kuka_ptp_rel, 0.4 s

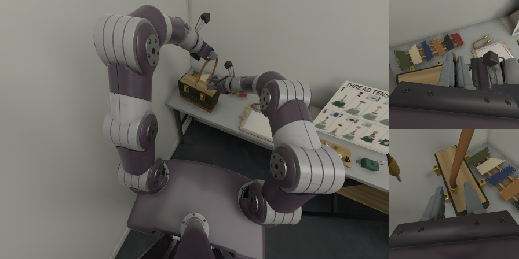R joints -12 21 54 61 91 36 61, 588 51 232, 45 69 -57, 82 -57 -3, 38. L joints -1 24 2 93 59 36 96, 603 66 388, 55 -51 -67, -68 -73 0, 8. Torso joints 746. Base. Camera 6 14 802, 45 10 -88, 22 -98 0

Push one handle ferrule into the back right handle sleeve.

R: PTP_REL {A1 -1.60, A2 3.06, A3 -2.44, A4 -1.97, A5 -0.74, A6 -1.18, A7 2.26}
L: PTP_REL {A1 -0.01, A2 -0.11, A3 0.02, A4 0.10, A5 0.04, A6 -0.03, A7 -0.04}
L: GRIP(0.0)
